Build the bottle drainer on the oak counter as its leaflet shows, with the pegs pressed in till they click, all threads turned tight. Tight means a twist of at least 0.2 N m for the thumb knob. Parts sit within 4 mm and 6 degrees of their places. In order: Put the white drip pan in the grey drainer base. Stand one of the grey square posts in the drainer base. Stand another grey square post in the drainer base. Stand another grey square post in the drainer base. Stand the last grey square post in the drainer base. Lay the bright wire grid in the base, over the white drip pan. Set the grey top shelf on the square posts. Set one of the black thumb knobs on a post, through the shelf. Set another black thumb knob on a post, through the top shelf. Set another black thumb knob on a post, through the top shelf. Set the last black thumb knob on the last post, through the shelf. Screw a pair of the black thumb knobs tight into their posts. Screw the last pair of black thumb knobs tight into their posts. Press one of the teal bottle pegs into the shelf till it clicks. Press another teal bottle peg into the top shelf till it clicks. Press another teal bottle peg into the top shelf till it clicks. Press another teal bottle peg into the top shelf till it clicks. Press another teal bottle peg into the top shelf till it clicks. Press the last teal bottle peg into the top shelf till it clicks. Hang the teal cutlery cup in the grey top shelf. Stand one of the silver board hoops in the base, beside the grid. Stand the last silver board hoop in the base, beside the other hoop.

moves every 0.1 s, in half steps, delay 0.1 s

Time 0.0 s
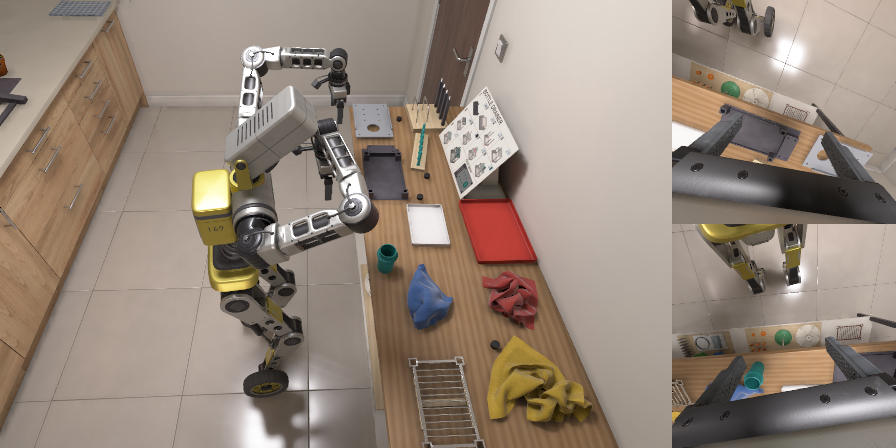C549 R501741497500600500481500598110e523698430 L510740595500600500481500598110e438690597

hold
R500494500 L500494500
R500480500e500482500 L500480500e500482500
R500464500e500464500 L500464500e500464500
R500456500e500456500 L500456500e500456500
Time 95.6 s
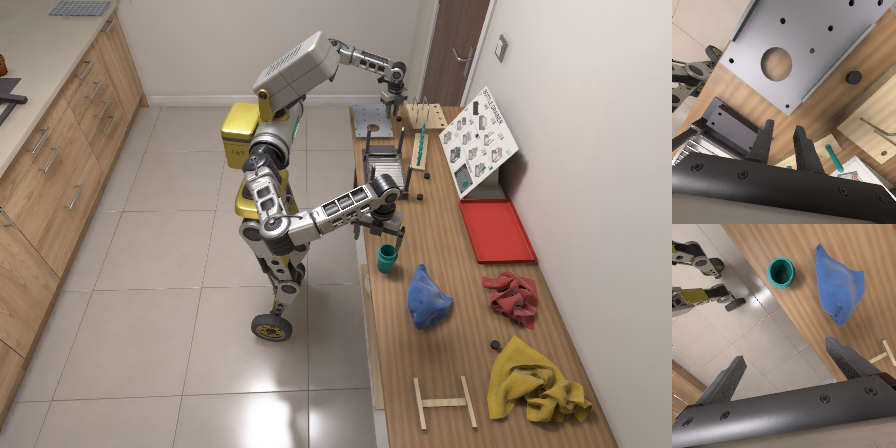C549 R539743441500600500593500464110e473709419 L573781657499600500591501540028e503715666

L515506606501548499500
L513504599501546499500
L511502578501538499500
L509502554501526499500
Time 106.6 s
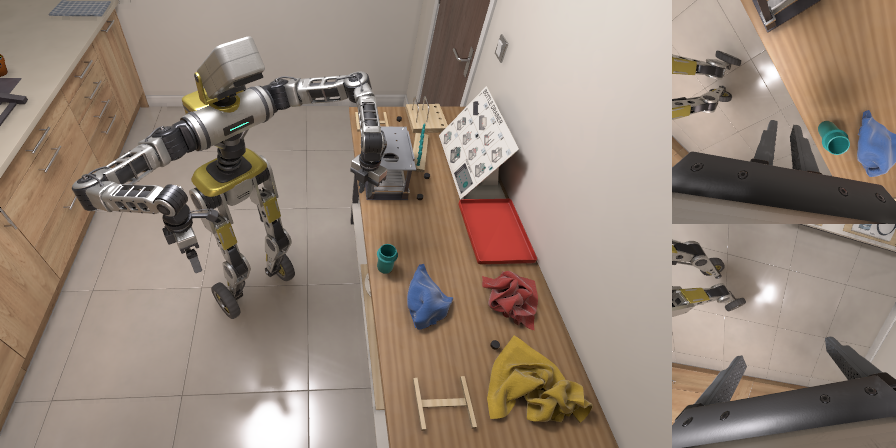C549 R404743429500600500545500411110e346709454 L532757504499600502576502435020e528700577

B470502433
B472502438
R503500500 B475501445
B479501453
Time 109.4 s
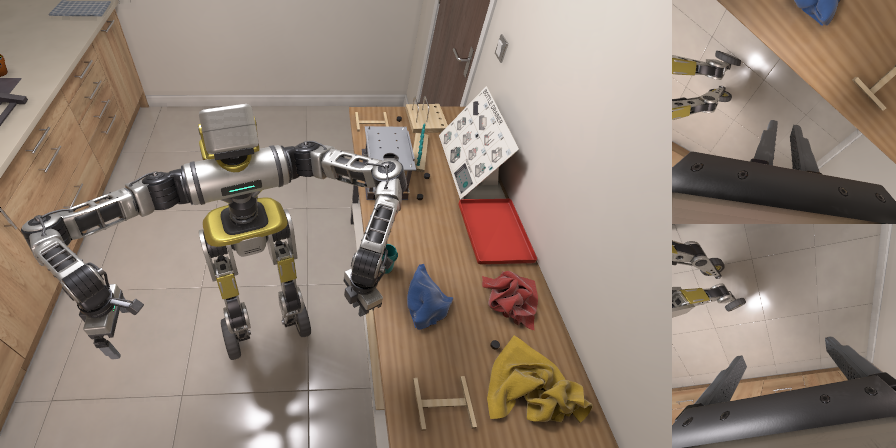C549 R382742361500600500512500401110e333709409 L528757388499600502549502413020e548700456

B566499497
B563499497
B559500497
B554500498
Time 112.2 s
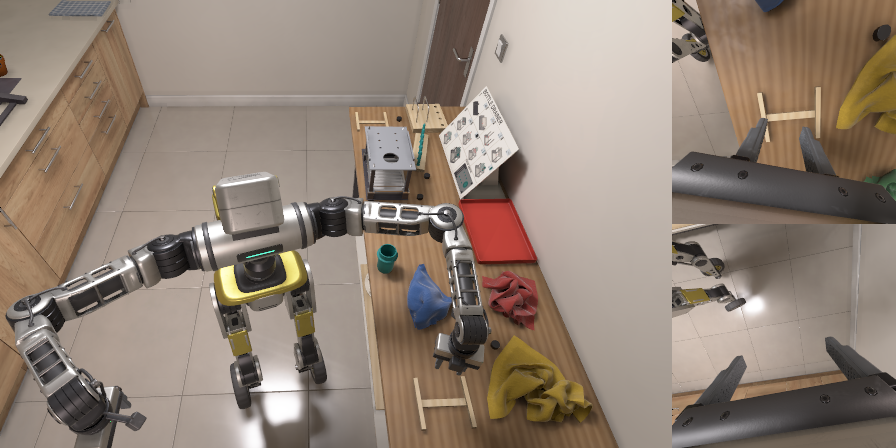C549 R398742310500600500510500401110e349709360 L587774363499600500597501476046e581709432

L584534557501452499500e506514537
L584534557499454499500e505512535
L583534555499454499500
L583534558500452500500
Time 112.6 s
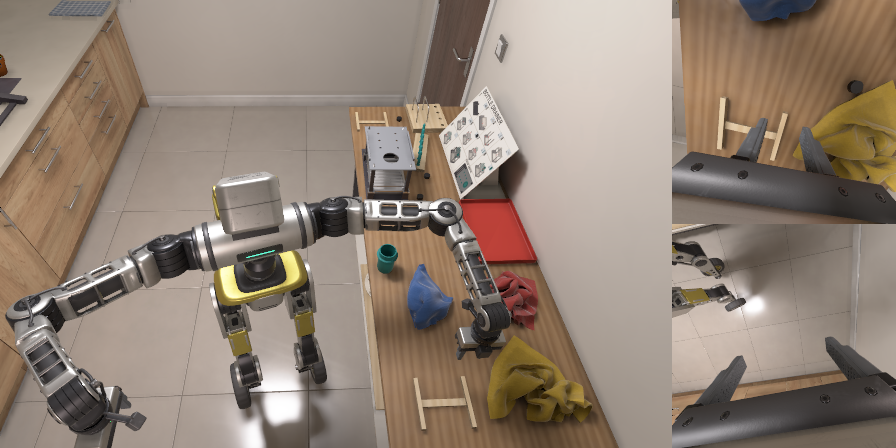C549 R398742310500600500510500401110e349709360 L605782375499600500599501512046e582713441

L584534557501452499500
L583534555500452497500
L582532554500454497500
L576530551500458500500
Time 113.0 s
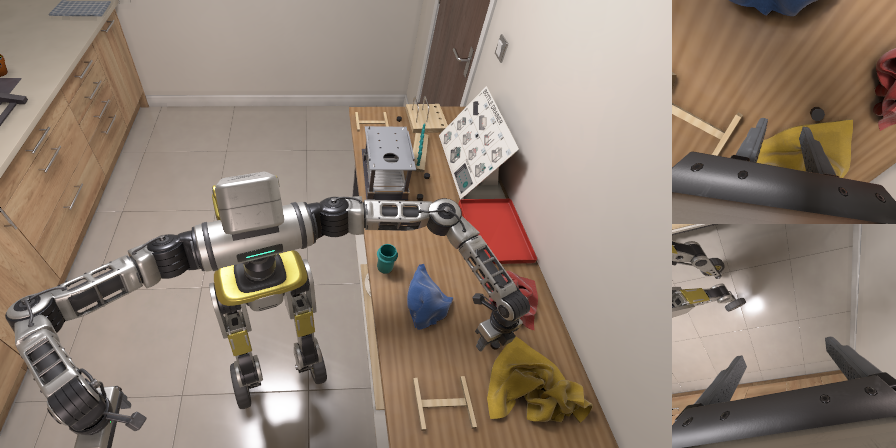C549 R398743310500600500510500401110e349709360 L623789387500600500589500546046e583717445

L560524539500466500500
L543516528501476499500
L521508515500488497500
hold
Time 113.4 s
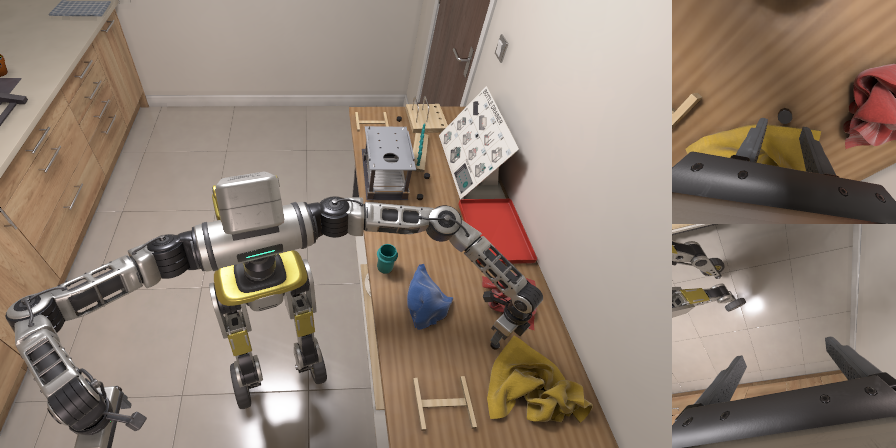C549 R398743310500600500510500401110e349709360 L634794395500600500576500565046e583720441

hold
hold
L501524496e501504479
Re500500500 L503548491501500501500
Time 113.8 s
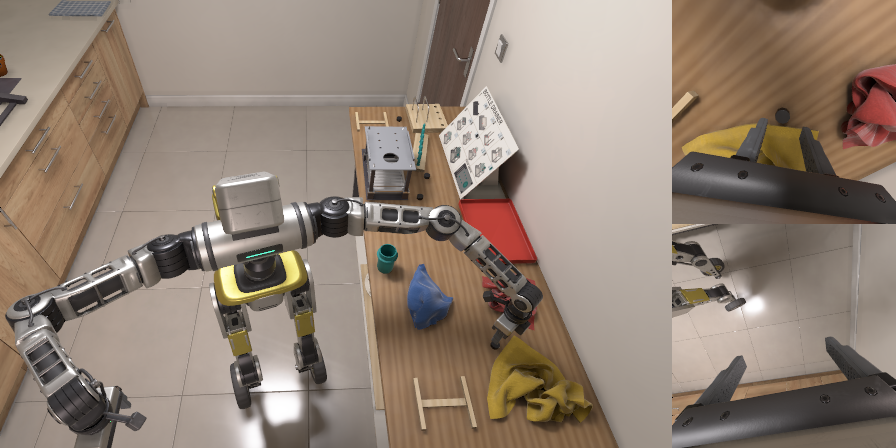C549 R398742310500600500510500401110e349709360 L635794395500600500576500565046e583720442

L501556493
L500550497e495520479
L499540499
L500532500
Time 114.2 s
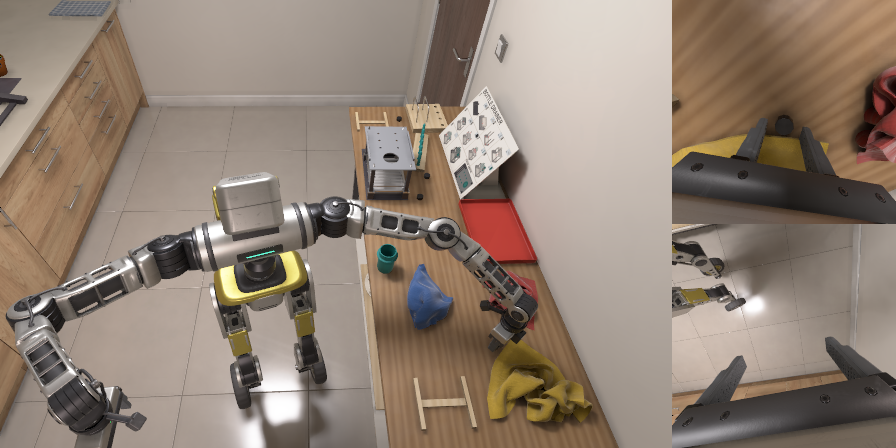C549 R398742310500600500510500401110e350709359 L635806394500600500576500565046e582724436

L500520500
hold
L500500500
L500500500500500500460
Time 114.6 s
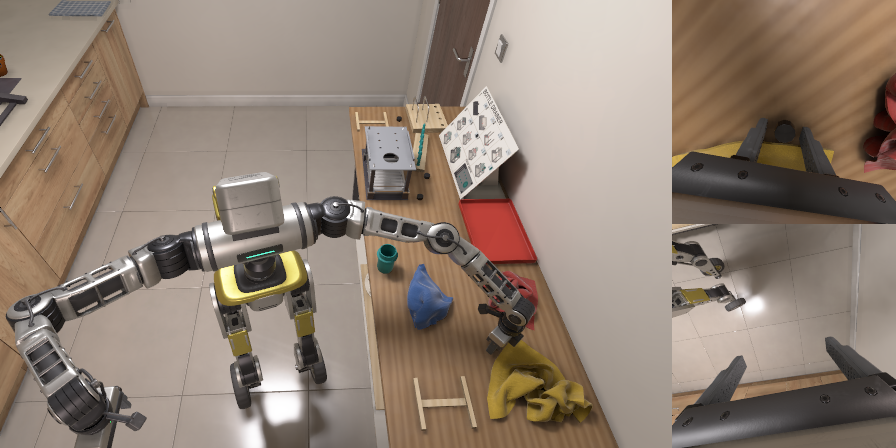C549 R398742310500600500510500401110e350709359 L635809394500600500576500565046e581727434

L500500500500500500460
L500500500500500500468
hold
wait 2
L500478500
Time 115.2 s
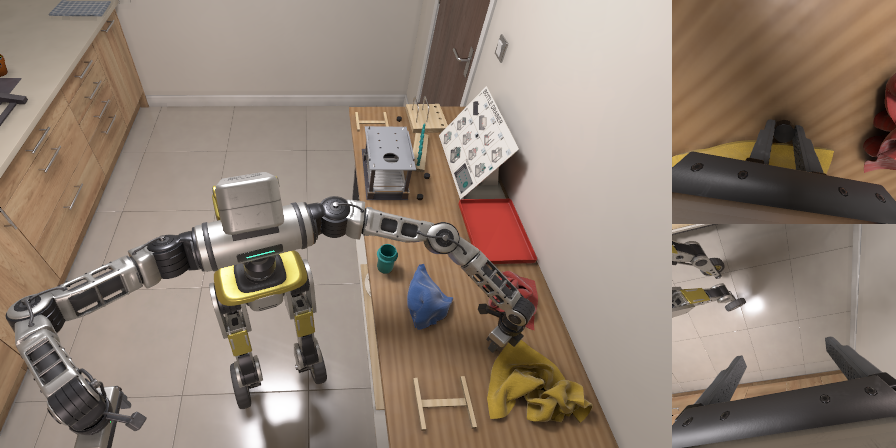C549 R398742310500600500510500401110e350709359 L635809394500600500576500565026e582727434

L500452500
L500428500
L500414500
L500410500
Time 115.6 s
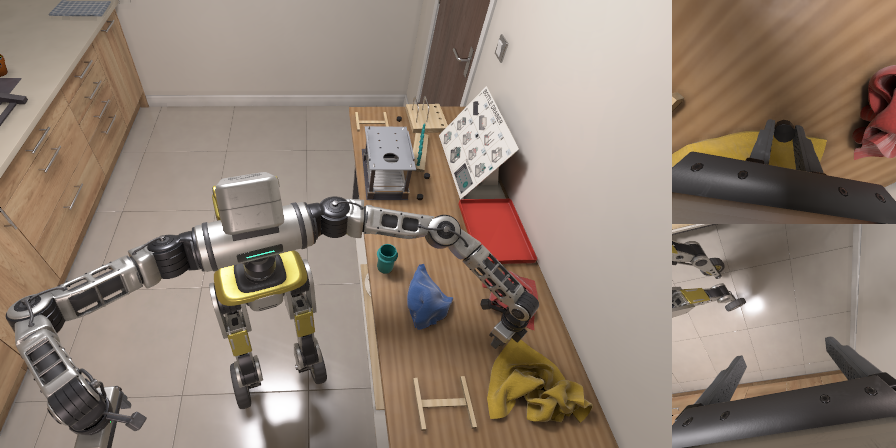C549 R398742310500600500510500401110e350709359 L635798394500600500576500565026e582720439

L500418500
L499436501e499476513
L500456500e499480504
L500478500
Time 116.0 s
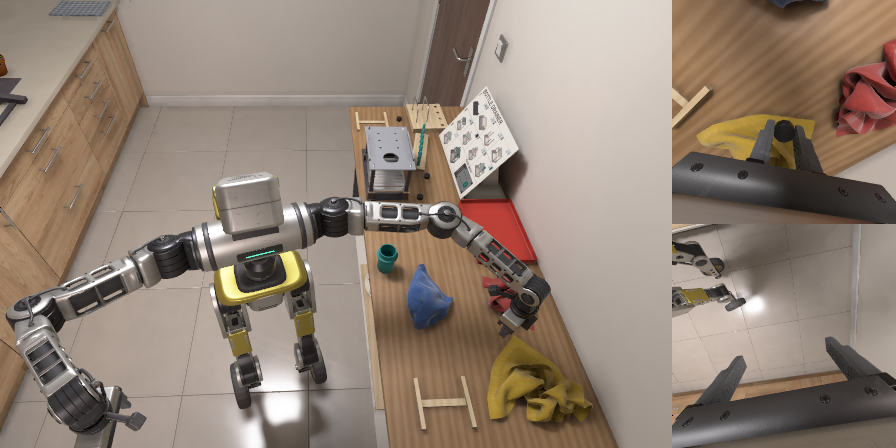C549 R398742310500600500510500401110e350709359 L635783394500600500576500565026e583716442

hold
L500500500
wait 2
B500500502
B500500505
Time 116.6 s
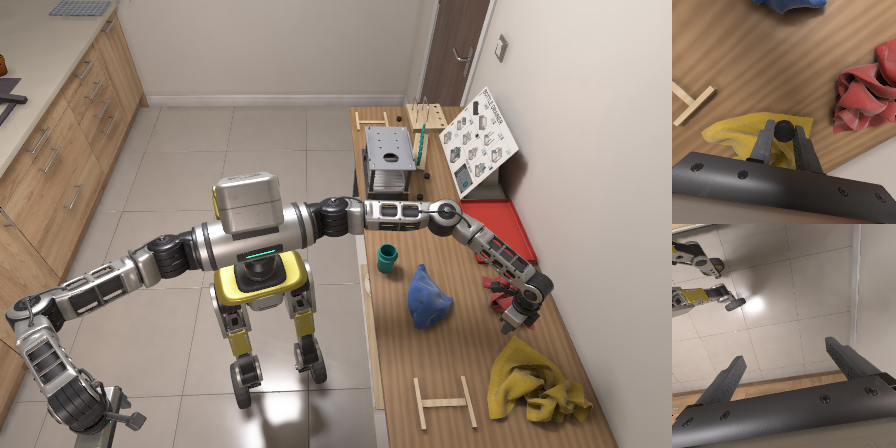C549 R398743310500600500510500401110e350709359 L635780394500600500576500565026e582715442

L500500500
B497500500
B492500496
B485500492
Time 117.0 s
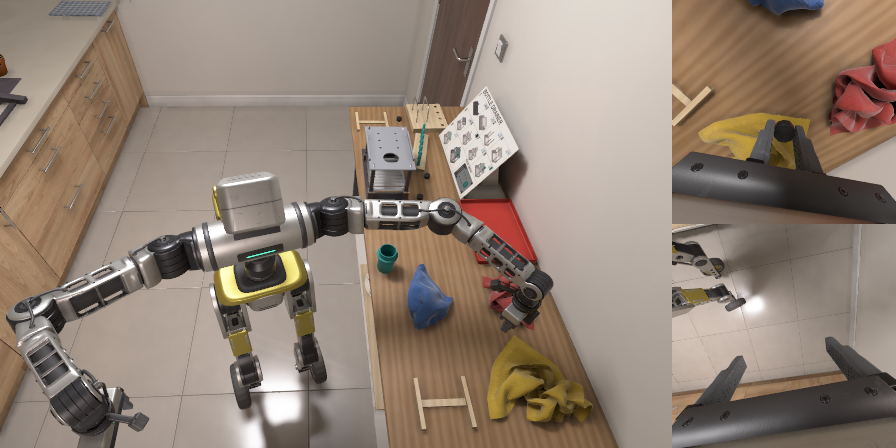C549 R399743311500600500511500401110e349709360 L635780396500600500575500566026e582715444

B477500488
B470500485
B465501482
B459501479
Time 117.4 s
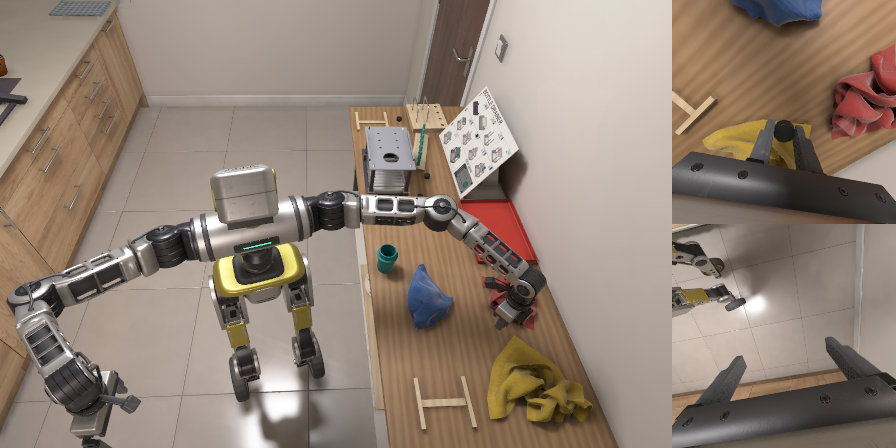C549 R390743323500600500507500400110e342709376 L630780399500600500578500563026e578715450

L499500499 B453501476
B448501473
R497498503 B443502470
B439502468
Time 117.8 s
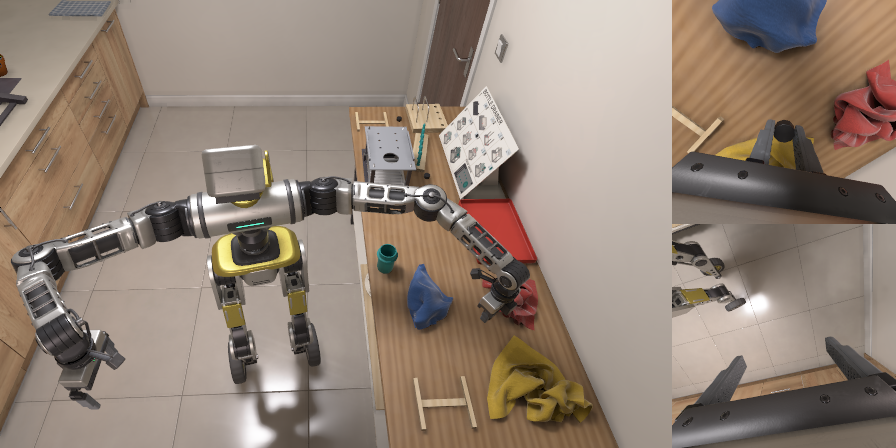C549 R376743348500600500499500400110e331709406 L620780405500600500582500557026e572715461

B436502467
B433502465
L501500499 B430502463
B428502462
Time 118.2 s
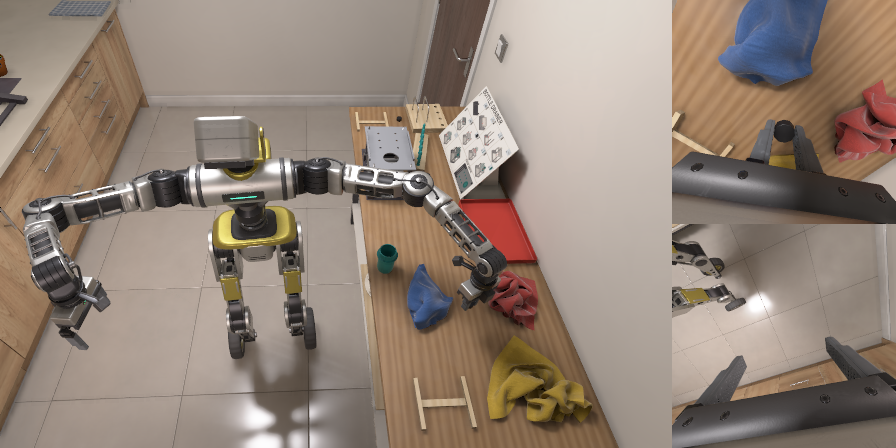C549 R360742378500600500491500400110e322709436 L609780414500600500587500549026e567715471

B427503462
B427503462
B427503462
L500500500 B428502463
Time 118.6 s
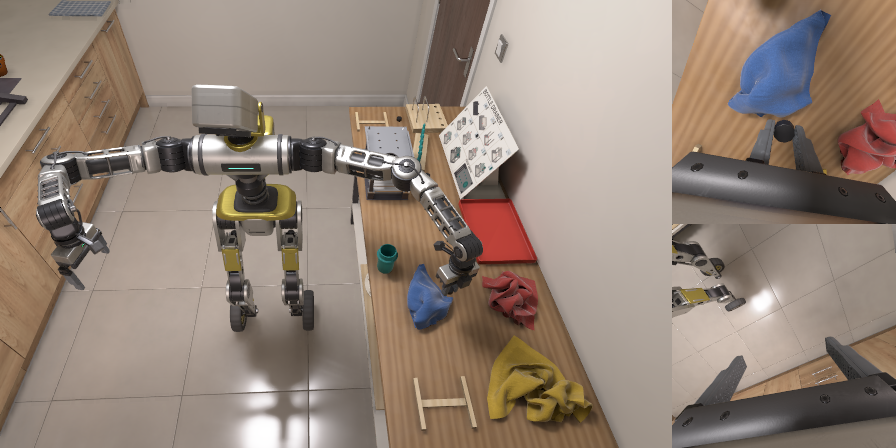C549 R345742419500600500479500402110e314709481 L596780426500600500592500539026e561715488

B429502463
B431502464
B434502466
B438502468
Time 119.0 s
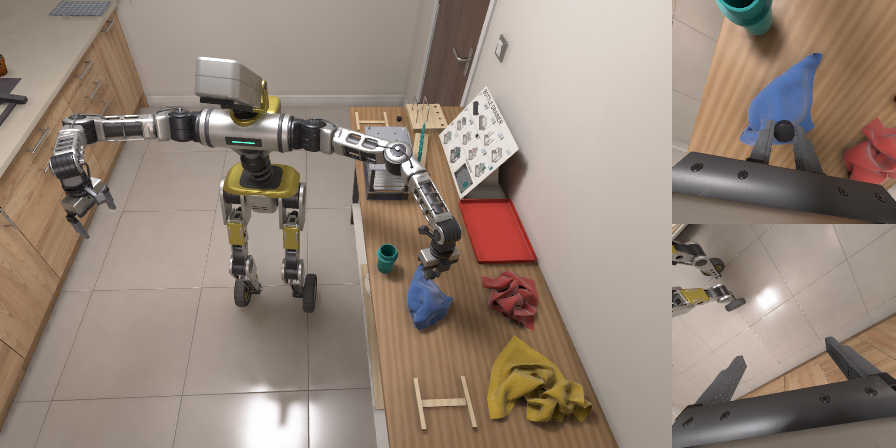C549 R335742461500600500469500405110e311709525 L585780439500600500596500528026e557715505

B442502470
B446502472
B451501474
B456501477
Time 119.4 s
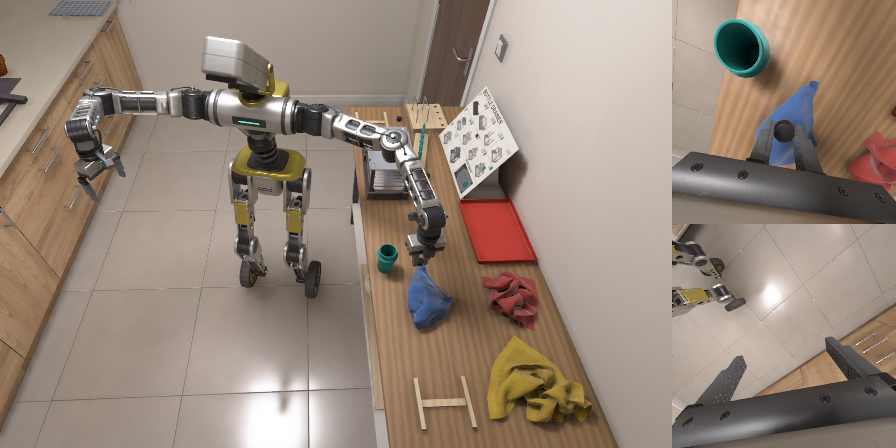C549 R330742496500600500460500408110e312709562 L577780452500600500598500520026e555715519

B462500480
B469500484
R500502497 L501500501 B476500487
B482500491
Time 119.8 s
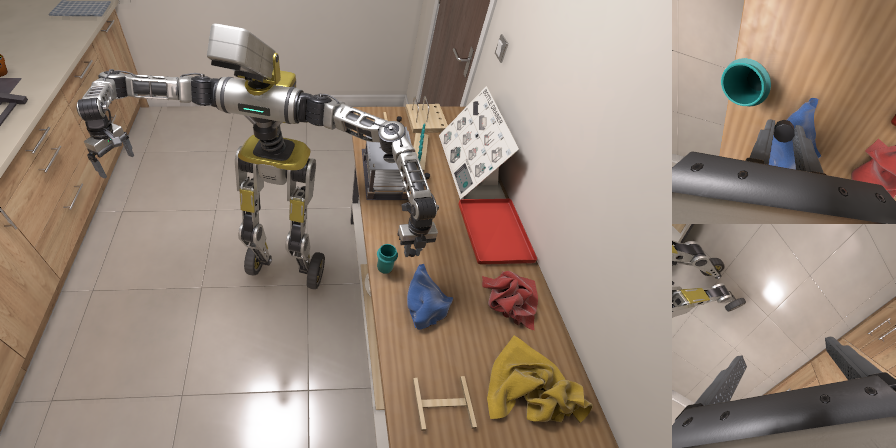C549 R328742521500600500454500411110e315709590 L572780461500600500599500513026e555715530

L501502499 B489500494
R501500499
B499500505
B500500515
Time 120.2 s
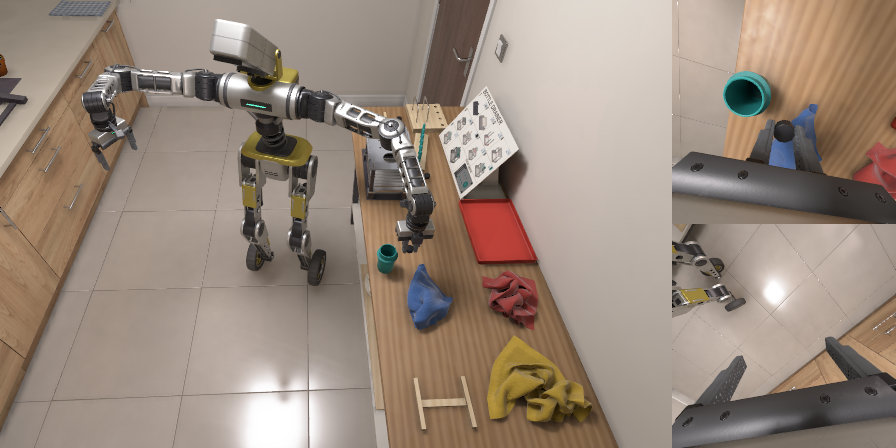C549 R329742526500600500453500412110e316709593 L571780463500600500599500512026e555715533

B500500526
L503500503 B500500536
R501500499 L503500503 B499500546
R501500499 B499500555
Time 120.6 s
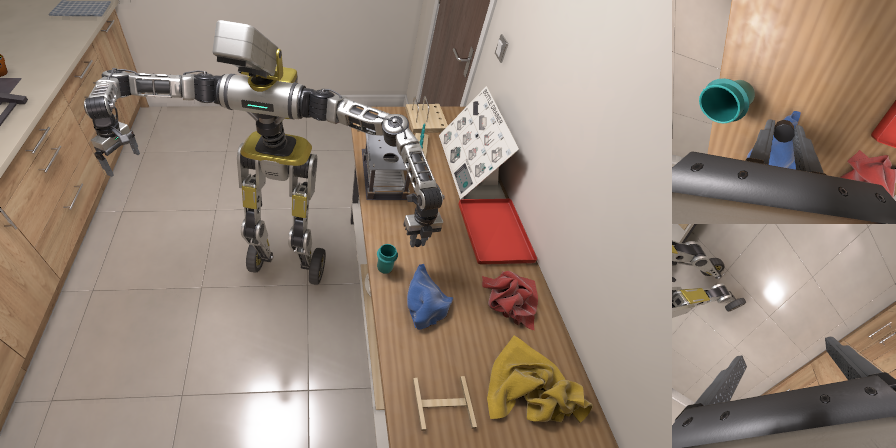C549 R334742518500600500459500409110e317709585 L581780472500600500598500519026e560715540

B500500563
R501500499 L501500501 B500500569
B500500574
B500500577
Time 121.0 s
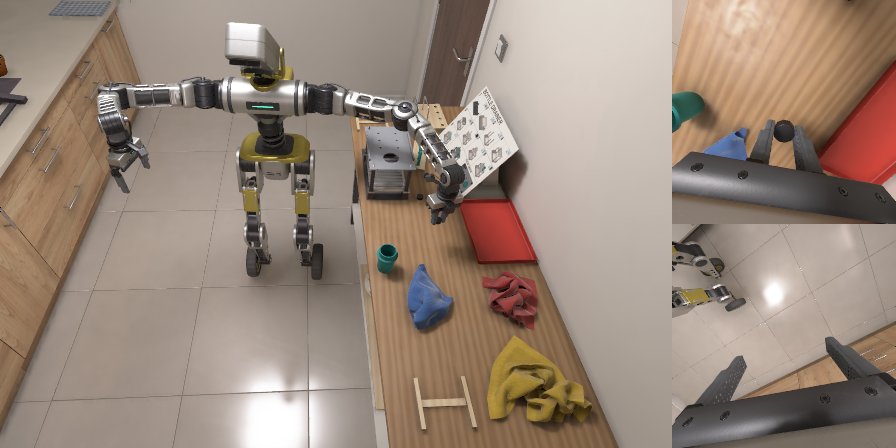C549 R355743496500600500479500402110e325709555 L606780504500600500592500539026e572715570

B500500579
L500500500500498500500 B500500580
B500500580
B500500577
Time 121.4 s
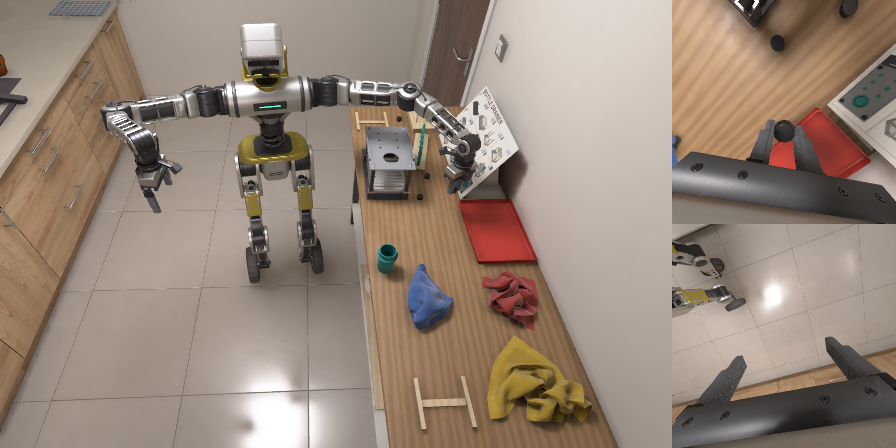C549 R383743478500600500503500400110e340709527 L625780545500600500580500560026e576715601

B500500573
B500500567
B500500561
B500500553
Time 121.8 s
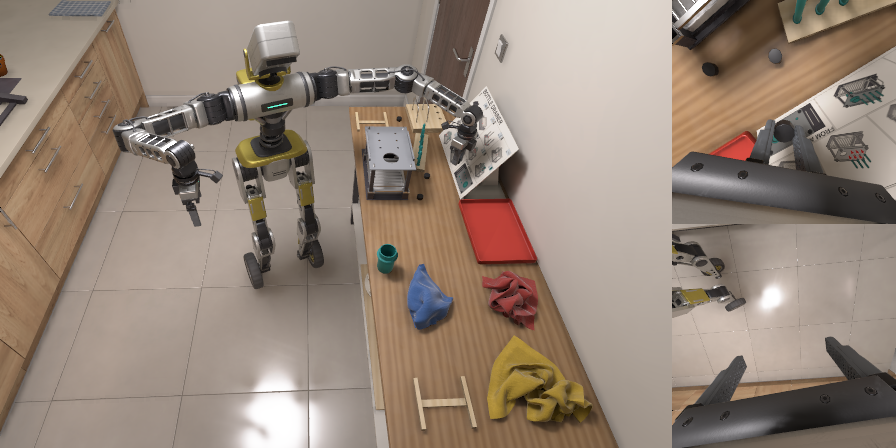C549 R411743468500600500524500403110e358709507 L633780584500600500565500576026e574715628

L499500499 B500500544
L500500497 B500500535
R497500500 B500500525
L500500497500502500500 B500500513
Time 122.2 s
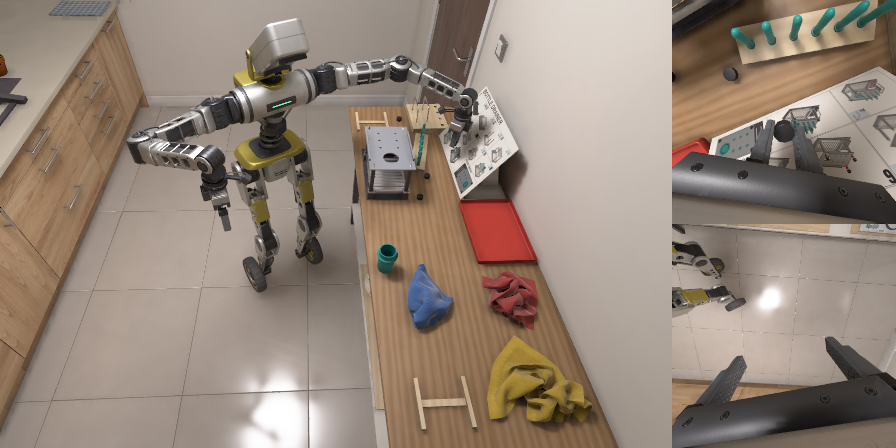C549 R428742465500600500536500407110e369709498 L634780608500600500555500583026e571715641

R497500500 L499500496
hold
hold
R500500500
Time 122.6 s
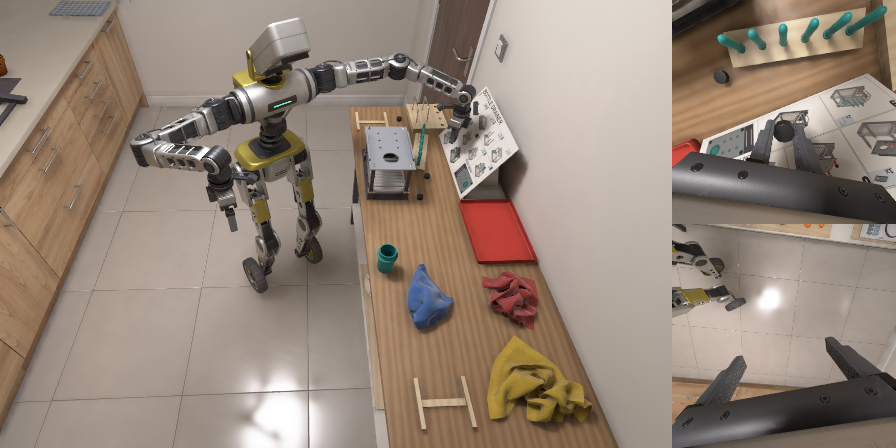C549 R429743464500600500537500407110e369709498 L634780610500600500555500583026e570715642

hold
hold
L486484483
L470468465500498500500
L452460446
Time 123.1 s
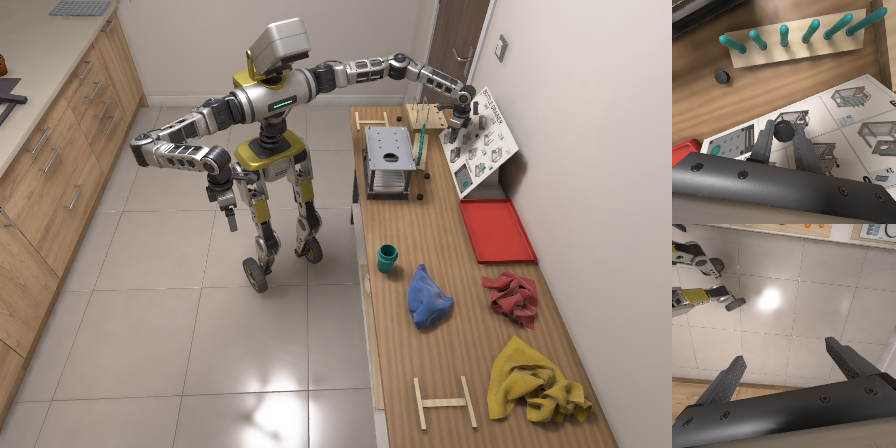C549 R429742464500600500537500407110e369709498 L632778607500600500555500584026e570714644

L439462430500498500500
L432466423500496500500
L431470422
L431472419500498503500e501480482
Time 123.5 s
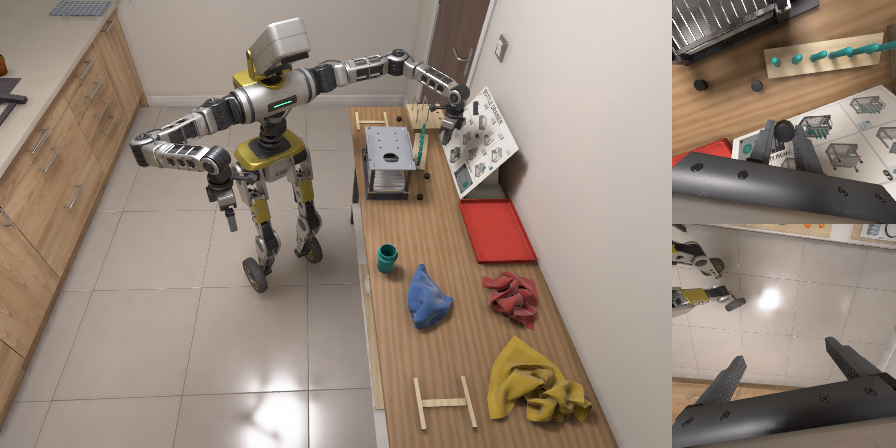C549 R429743464500600500537500407110e369709498 L621771595501600500553500585026e569712645

L431474419500496503500e504476470
L431476419e504478467
L431478419500498500500e504480462
L431478419500498500500e503480456
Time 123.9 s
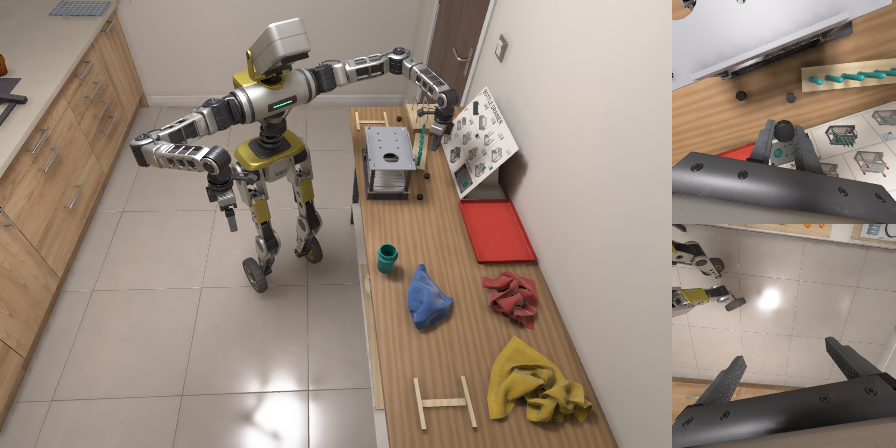C549 R429743464500600500537500407110e369709498 L604764575500600500551500586026e570707637

L431478419499496501500e502478452
L432482423e500478448
L439484430500498500500e498480448
L452492446500498500500e496484458
